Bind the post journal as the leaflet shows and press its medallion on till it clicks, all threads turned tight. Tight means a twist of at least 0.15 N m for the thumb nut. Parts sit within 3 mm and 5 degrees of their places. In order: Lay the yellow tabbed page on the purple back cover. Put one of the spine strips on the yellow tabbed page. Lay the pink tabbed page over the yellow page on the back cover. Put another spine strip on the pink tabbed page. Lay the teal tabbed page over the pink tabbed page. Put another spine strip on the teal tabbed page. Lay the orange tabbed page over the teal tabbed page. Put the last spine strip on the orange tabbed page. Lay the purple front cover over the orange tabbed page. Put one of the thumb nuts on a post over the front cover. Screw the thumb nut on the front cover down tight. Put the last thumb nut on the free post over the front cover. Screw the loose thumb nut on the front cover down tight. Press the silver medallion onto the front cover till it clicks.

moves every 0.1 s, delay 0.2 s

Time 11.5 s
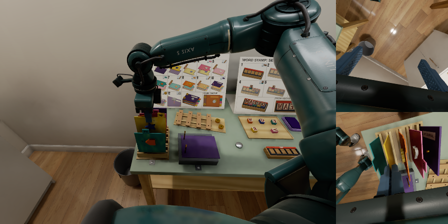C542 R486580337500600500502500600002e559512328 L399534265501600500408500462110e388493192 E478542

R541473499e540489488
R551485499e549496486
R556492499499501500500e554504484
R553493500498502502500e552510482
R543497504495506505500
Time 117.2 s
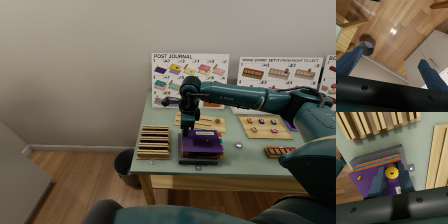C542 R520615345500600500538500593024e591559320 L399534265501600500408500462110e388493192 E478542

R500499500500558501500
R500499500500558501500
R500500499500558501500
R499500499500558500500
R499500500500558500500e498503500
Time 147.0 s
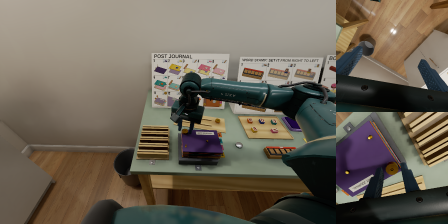C542 R520609345500600500407500538041e592554321 L399534265501600500408500462110e388493192 E478542

R525494518500518500500
R526498518500519500500
R525502517500519501500
R526505518500519501500
R526507518500519500500
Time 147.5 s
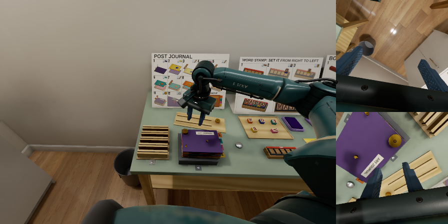C542 R534606355500600500426500567041e599551317 L399534265501600500408500462110e388493192 E478542

R525508518500519500500
R526509518500519500500
R526511517500519500500
R526512517500519500500
R526512518500519500500
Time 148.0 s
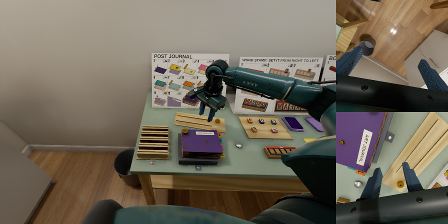C542 R547610364500600500453500588041e603551314 L399534265501600500408500462110e388493192 E478542

R525512518500519500500
R525512518501519500500
R525512518501519500500
R525512517500518500500
R523511515500517500500
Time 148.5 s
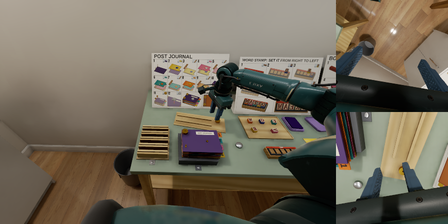C542 R559616372500600500482500598041e604553313 L399534265501600500408500462110e388493192 E478542

R514507510500511500500
R506503505
R501501501500501500500
R500500500
hold
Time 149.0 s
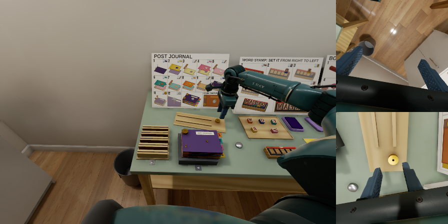C542 R567620378499600500503500600041e603554313 L399534265501600500408500462110e388493192 E478542

hold
R500515501
R500530502501501499500
R500534501
R499525501500500500500e495504502
R500514500e497501502
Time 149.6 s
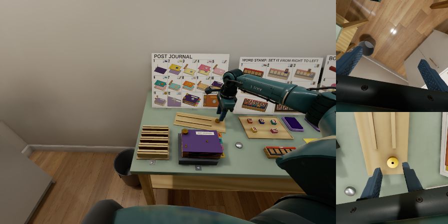C542 R567628378500600500504500600041e601557314 L399534265501600500408500462110e388493192 E478542

hold
hold
hold
R500500500500500500460
hold
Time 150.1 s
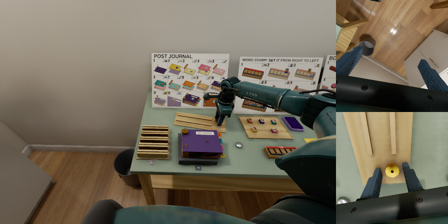C542 R567632378500600500503500600041e601557314 L399534265501600500408500462110e388492192 E478542

hold
hold
hold
hold
hold
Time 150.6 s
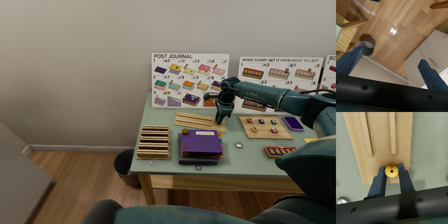C542 R567632378500600500504500600023e601557314 L399534265501600500408500462110e388492192 E478542

R498485497500497500500
R494471494500492500500
R491470491501487500500
R487479487500483500500
R487484486499481500500
R485484486499480500500
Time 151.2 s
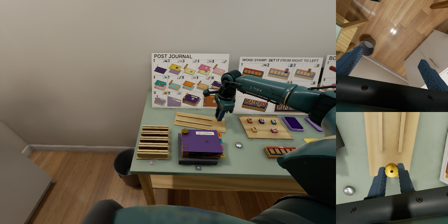C542 R562621374500600500483500599023e604553312 L399534265501600500408500462110e388492192 E478542

R486485486500480500500
R486485485500480500500
R486485486500480500500
R485485486500480500500
R486486486500480500500
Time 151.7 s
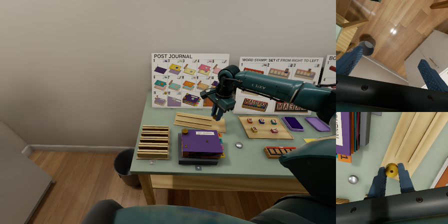C542 R555613366500600501449499586023e606551311 L399534265501600500408500462110e388492192 E478542

R487487486499481500500
R486488485499480500500
R485490486500480500500
R486492486500480500500
R486493486500481500500
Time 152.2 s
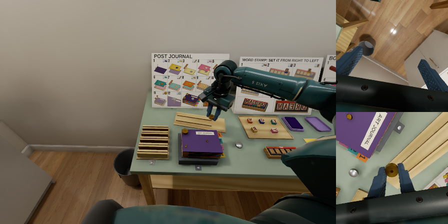C542 R548607359500600501422499562023e606549311 L399534265501600500408500462110e388492192 E478542

R485493485500480500500
R485494485500480499500
R486496486500481499500
R486498486500481500500
R486499486499480500500
